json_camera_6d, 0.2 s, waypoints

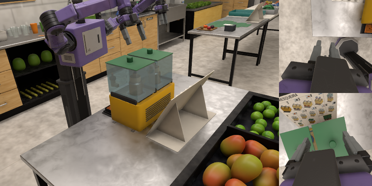R -15 -261 1103, 36 92 13, -69 36 -63, 94. L 183 -523 1670, 24 94 23, -75 33 -58, 26. Base. Camera 718, -4 -89 -45
{"right": {"position": [-0.015, -0.261, 1.103], "rotation": [0.632, -0.135, -0.763, -0.688, 0.357, -0.632], "gripper": 0.094}, "left": {"position": [0.183, -0.523, 1.670], "rotation": [0.621, 0.034, -0.783, -0.747, 0.326, -0.579], "gripper": 0.026}, "base": [0.000, 0.000, 0.000]}

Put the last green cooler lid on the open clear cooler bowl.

{"right": {"position": [-0.046, -0.238, 1.043], "rotation": [0.630, -0.133, -0.765, -0.691, 0.352, -0.631], "gripper": 0.094}, "left": {"position": [0.183, -0.523, 1.670], "rotation": [0.622, 0.034, -0.783, -0.747, 0.326, -0.579], "gripper": 0.026}, "base": [0.000, 0.000, 0.000]}
